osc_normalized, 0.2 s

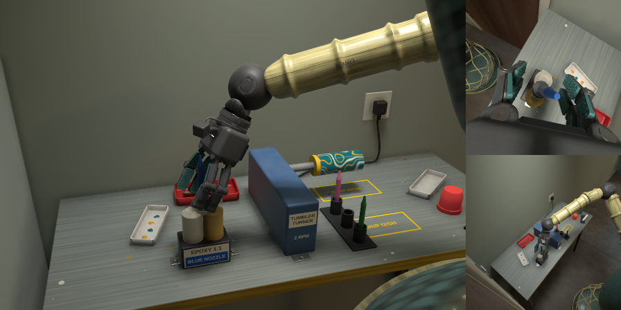R 700 9 158, -3 51 -86, 100 4 -1, 70. Camera -46 263 613, 83 -37 -43, -41 -91 -1

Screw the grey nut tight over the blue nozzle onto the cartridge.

[-0.004, -0.012, 0.071, 0.001, 0.001, 0.029, -0.25]
